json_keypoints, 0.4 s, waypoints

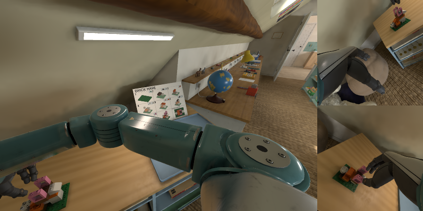R 606 21 171, -3 1 -100, 87 -50 -3, 26, tips 15 26 124, 23 67 125, 7 67 125. L 431 419 193, 0 0 -100, -96 29 0, 96, tips 15 12 123, 21 -106 124, 4 -106 125. Base. Head -55 30. Camera 161 -74 568, 49 -71 -51, -82 -57 0
{"right": {"points": [608.7, 20.1, 290.6, 585.6, 32.5, 171.2, 625.7, 9.5, 170.0], "thumb": [14.6, 26.2, 124.1], "index": [23.4, 67.4, 125.3], "middle": [6.7, 67.4, 125.0]}, "left": {"points": [430.7, 419.5, 313.1, 375.3, 436.1, 193.0, 486.3, 402.3, 193.2], "thumb": [15.2, 12.0, 123.1], "index": [21.2, -105.7, 124.2], "middle": [4.1, -106.2, 125.3]}, "base": [0.0, 0.0, 0.000], "head": [-0.968, 0.531]}

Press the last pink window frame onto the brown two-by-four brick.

{"right": {"points": [553.6, 55.0, 323.9, 511.9, 70.7, 204.4, 592.4, 39.8, 203.4], "thumb": [15.3, 4.2, 124.2], "index": [23.5, 88.8, 125.4], "middle": [6.7, 89.0, 125.1]}, "left": {"points": [430.8, 419.5, 313.0, 375.4, 436.1, 192.9, 486.3, 402.3, 193.1]}}
